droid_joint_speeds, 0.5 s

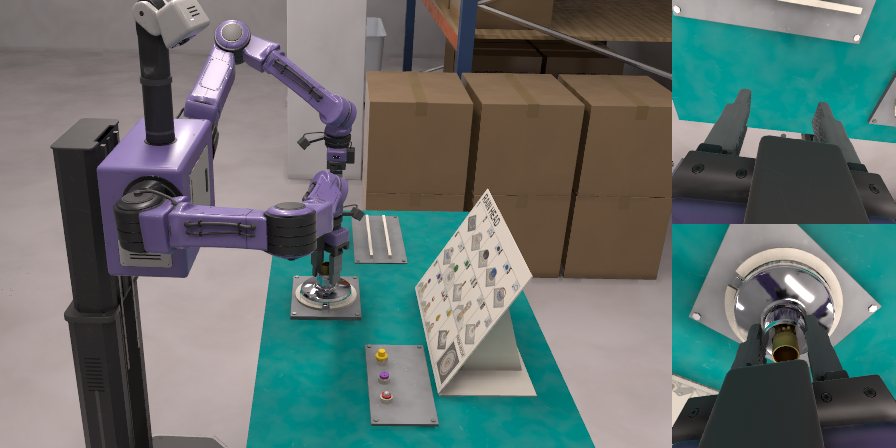R joints 95 17 80 103 -58 -96 -115, 407 25 67, 0 0 -100, -77 64 0, 43. L joints 169 45 5 121 -33 -73 49, 417 326 157, 0 0 -100, 0 -100 0, 66. Torso joints 716. Base. Camera 473 -1591 937, -3 91 -42, 100 4 2

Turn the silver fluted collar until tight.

[0.30, -0.08, -0.29, 0.00, 0.11, 0.35, 1.84, 0.65, 0.00, 0.00, 0.00, 0.00, 0.00, 0.00, 0.00, 0.30, 0.001, 0.000, 0.000, 0.000]
